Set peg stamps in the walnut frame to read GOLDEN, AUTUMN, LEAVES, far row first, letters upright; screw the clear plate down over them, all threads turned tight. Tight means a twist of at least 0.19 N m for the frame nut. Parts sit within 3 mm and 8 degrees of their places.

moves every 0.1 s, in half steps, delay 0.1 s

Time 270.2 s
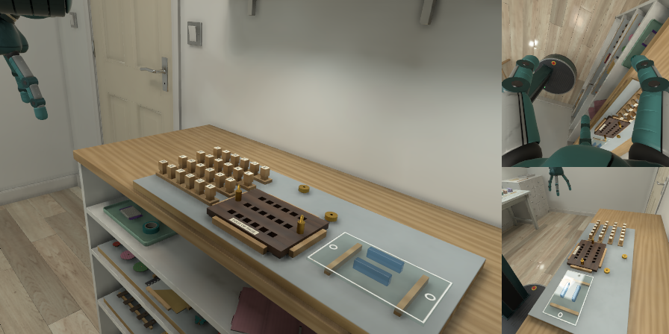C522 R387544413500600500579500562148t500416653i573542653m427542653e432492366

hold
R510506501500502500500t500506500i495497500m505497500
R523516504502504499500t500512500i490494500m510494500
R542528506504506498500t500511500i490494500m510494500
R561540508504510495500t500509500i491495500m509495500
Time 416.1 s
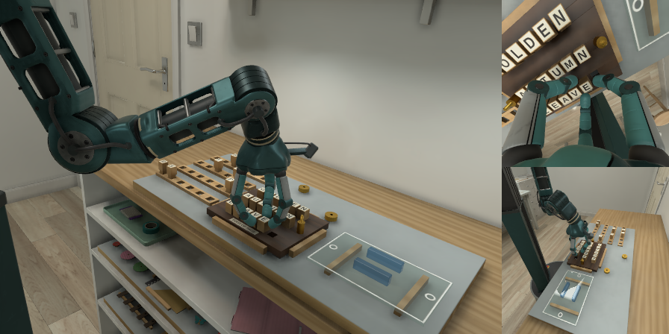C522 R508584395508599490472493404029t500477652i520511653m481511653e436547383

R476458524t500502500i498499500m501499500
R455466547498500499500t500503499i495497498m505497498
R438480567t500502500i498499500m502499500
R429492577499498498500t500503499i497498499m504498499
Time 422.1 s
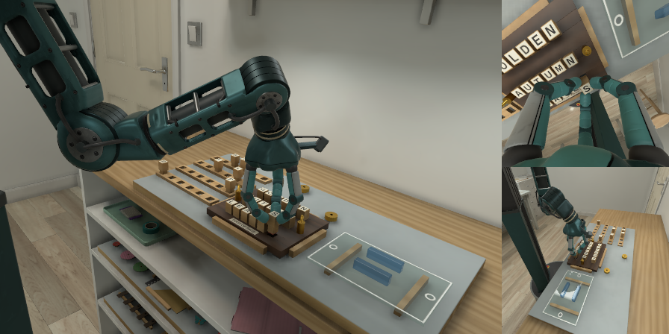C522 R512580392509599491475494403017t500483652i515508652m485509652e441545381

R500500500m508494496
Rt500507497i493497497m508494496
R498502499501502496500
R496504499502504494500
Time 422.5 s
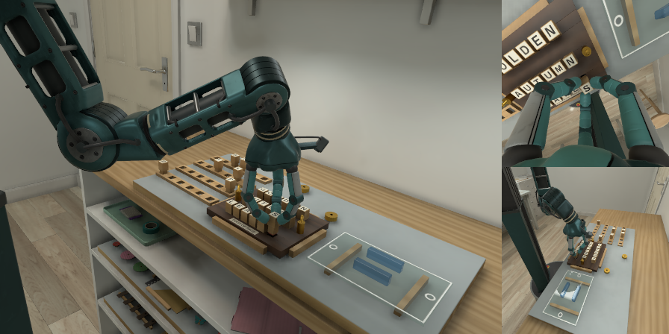C522 R512581392509599491475494403018t500483653i515509652m485509652e441545381

R496506499
R500508500
R502514501
R500516500
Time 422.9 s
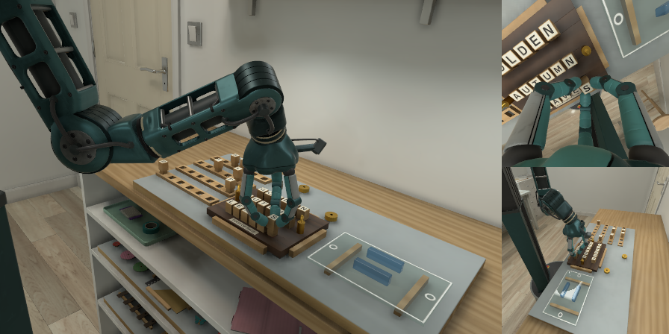C522 R512582391512599492474495404018t500483653i515509652m485509652e439546381

R498516499
R500514500t500505498i495498498m506496497
R500508500t500502499i498499499m502498499
Rt500499500i501500500m499500500
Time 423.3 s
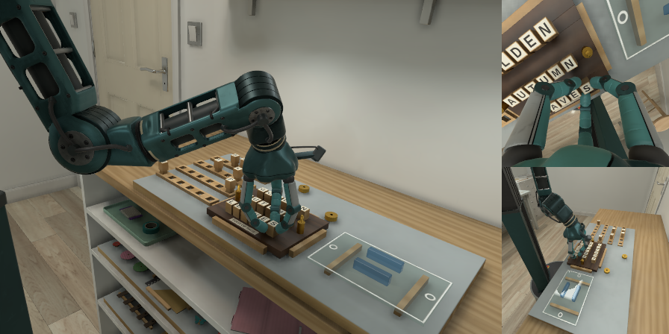C522 R512585391511599492474495404018t500483653i515509652m484509652e438547381

Rt500499500i501501500m499501500
Rt500498500i502501500m498501500
Rt500498500i502501500m498501500
Rt500495500i504502500m496502500
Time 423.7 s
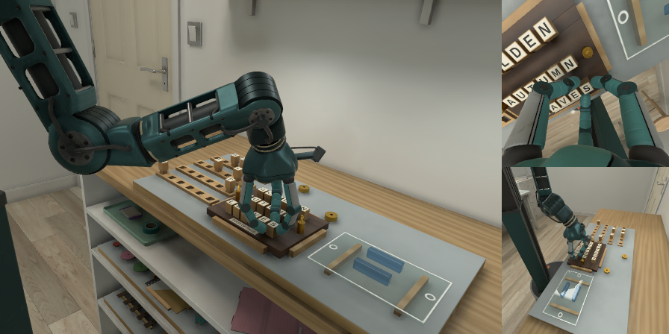C522 R512585391511599492474495404022t500481653i517510652m483510653e438547381

Rm498501500
hold
hold
hold
R500488500
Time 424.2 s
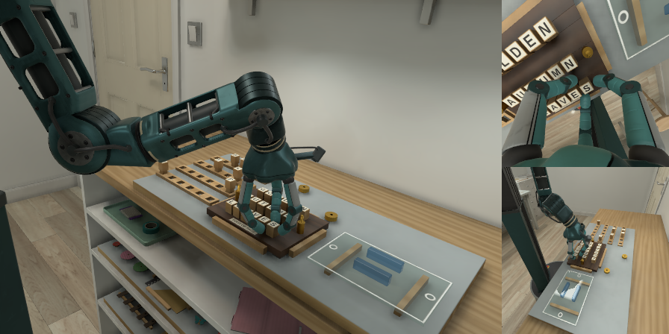C522 R512585391511599492474495404030t500477653i520512652m480511653e438547381

R502476499t500498499i502501500m498501500
R515462492502506501500t500493499i506504500m493504500
R532458482504512501500t500487500i511506500m488507500
R558464467506520502500t500484500i514508500m485509500
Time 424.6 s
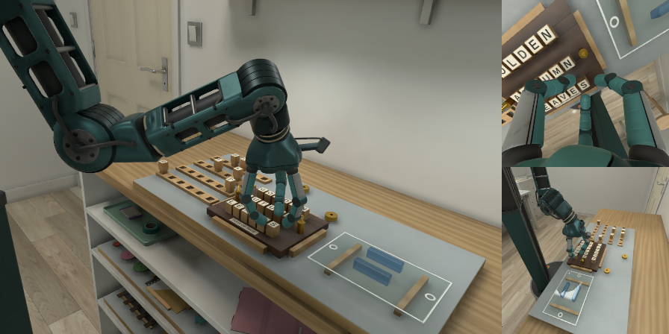C522 R514580390511599492471496404038t500472652i523514652m477513653e440546381

R580476455505526504500t500483500i516509500m484509500
R591488448505528504500t500487500i512507500m488507500
R593494448506526502500
R593498448506526500500t500497500
